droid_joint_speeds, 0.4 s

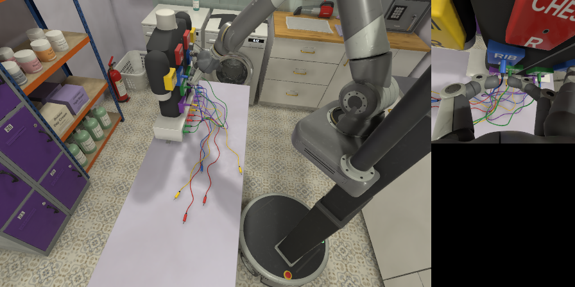R joints 3 32 24 113 104 2 -51, 678 255 313, 52 38 -76, 72 -67 16, 13, tips 0 -19 158, 30 125 157, 0 17 160, -30 125 157. Torso joints 960. Base. Camera -99 689 887, 51 -39 -76, -58 -81 3

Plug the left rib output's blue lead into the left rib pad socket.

[0.72, -0.25, 0.20, 0.52, -0.75, 1.04, -0.56, 0.92, 0.000, 0.000, 0.000, 0.000, 0.000, 0.000, 0.000, 0.000, 0.000, 0.000, 0.000, 0.000, 0.000, 0.000, 0.000, 0.000]
